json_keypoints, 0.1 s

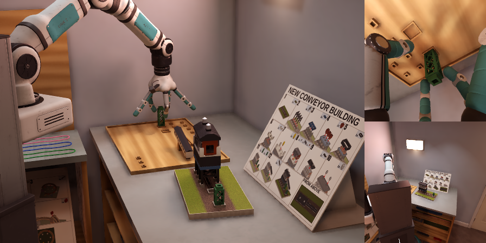R 731 -31 76, 6 6 -100, 66 74 8, 64, tips 0 -40 146, 113 -37 129, 23 32 147, -24 33 146, -112 -37 130. Base. Camera -912 -1141 661, 81 50 -30, 52 -85 -2
{"arm": {"points": [723.4, -37.2, 195.7, 702.8, -61.8, 72.7, 758.5, 0.7, 79.5], "thumb": [0.0, -39.9, 146.1], "index": [112.7, -36.7, 129.4], "middle": [23.3, 32.1, 146.6], "ring": [-24.0, 32.6, 146.4], "little": [-112.5, -36.6, 129.6]}, "base": [0.0, 0.0, 0.000]}

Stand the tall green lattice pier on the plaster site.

{"arm": {"points": [723.5, -37.1, 196.2, 703.5, -61.1, 73.2, 758.1, 0.2, 80.0], "thumb": [0.0, -38.9, 146.1], "index": [112.6, -36.7, 129.5], "middle": [22.3, 30.1, 146.6], "ring": [-23.0, 31.6, 146.4], "little": [-112.0, -36.4, 130.1]}, "base": [0.1, 0.0, 0.000]}
